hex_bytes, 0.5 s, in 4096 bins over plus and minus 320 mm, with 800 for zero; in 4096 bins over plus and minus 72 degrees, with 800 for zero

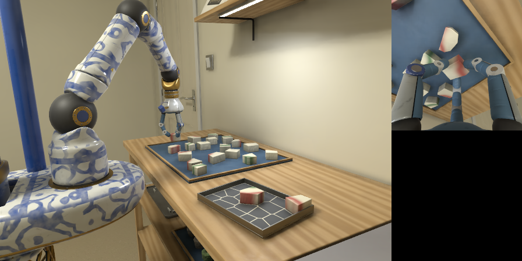R -101 232 1131, 0 100 0, -61 0 79, 33, tips 0 -25 146, 20 11 146, -23 14 146. Base. Camera 310, -1 19 98, 100 4 0

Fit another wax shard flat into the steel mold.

91550578B7FF801C61DE3800800800800800800800800800800800800
